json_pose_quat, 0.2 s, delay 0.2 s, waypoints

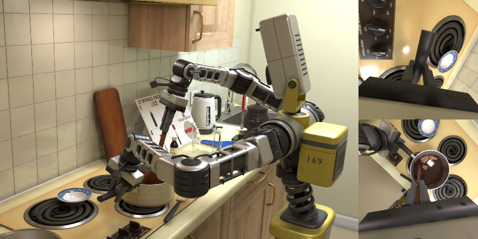R 417 201 285, 18 25 -95, 87 -49 3, 9. L 466 401 93, 42 4 -91, 91 4 42, 23. Base. Camera -375 1341 673, 52 -81 -25, -83 -55 4
{"right": {"position": [0.417, 0.201, 0.285], "rotation": [0.063, -0.853, -0.499, -0.140], "gripper": 0.009}, "left": {"position": [0.466, 0.401, 0.093], "rotation": [0.140, 0.672, 0.708, 0.163], "gripper": 0.023}, "base": [0.000, 0.000, 0.000]}

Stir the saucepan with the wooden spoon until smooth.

{"right": {"position": [0.492, 0.193, 0.246], "rotation": [0.042, -0.845, -0.502, -0.180], "gripper": 0.000}, "left": {"position": [0.466, 0.401, 0.092], "rotation": [0.141, 0.674, 0.707, 0.162], "gripper": 0.017}}
